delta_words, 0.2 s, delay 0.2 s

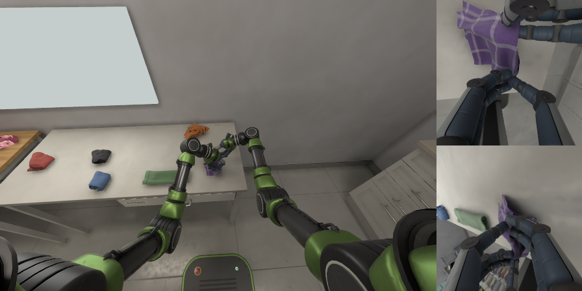R -4 708 542, -55 83 -3, 83 55 5, 0, tips 0 -10 144, 12 2 146, -12 2 147. L -3 707 457, 24 97 7, 97 -24 5, 0, tips 0 6 144, 12 -4 147, -12 -1 145. Base. Head -3 49. Camera 1600, 0 75 66, 100 0 0

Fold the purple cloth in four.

R right 22 down 21 away 1 tipleft 4t500511495i500492496m500489495 L right 23 down 22 away 1 tipleft 5t500490495i500511495m500505497 B500500500 E499501
